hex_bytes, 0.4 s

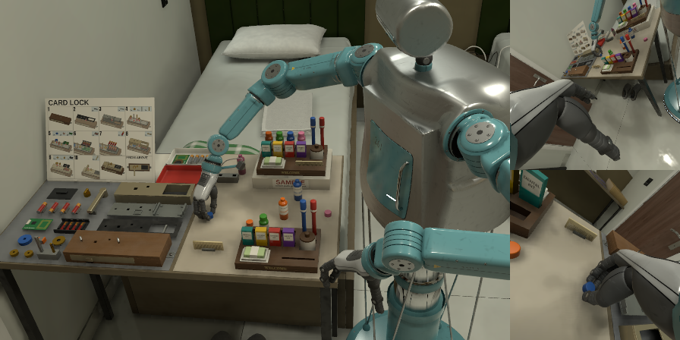R -242 1037 1324, 0 100 0, -59 0 -81, 16, tips 15 29 125, 24 61 126, 7 59 126. L 126 810 743, 0 100 0, 72 1 -69, 96, tips 15 12 123, 21 -106 124, 4 -106 125. Base. Camera 1854, -5 55 83, 100 9 0

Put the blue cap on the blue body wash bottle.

8207D76FE800800800FF780182D7EC7FC8117F78018107EE800800800800800800000800800800800800800800800800800800800
